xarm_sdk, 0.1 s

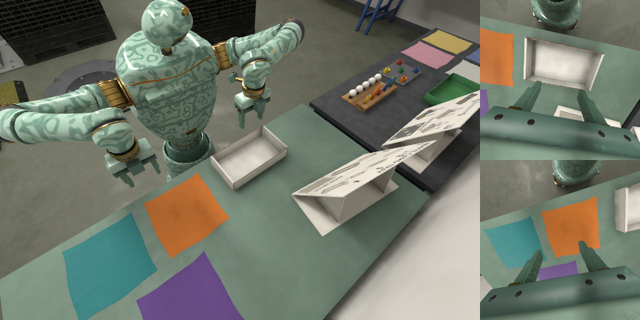R 474 -264 261, -1 0 -100, 0 100 0, 70. L 467 132 262, 0 0 -100, -1 100 0, 70. Base. Camera 900 -217 818, -47 32 -82, 57 82 0
right.set_servo_cartesian([473.6, -264.0, 261.2, 179.9, -0.6, -179.9])
right.set_gripper_position(541)
left.set_servo_cartesian([466.7, 131.8, 262.1, 179.9, -0.3, -179.5])
left.set_gripper_position(545)
base.move(0.0, 0.0, 0.0)

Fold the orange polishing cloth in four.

right.set_servo_cartesian([473.3, -264.4, 261.2, 179.9, -0.6, -180.0])
left.set_servo_cartesian([466.3, 131.3, 262.3, 179.9, -0.3, -179.5])
base.move(6.0, -51.3, 0.9)
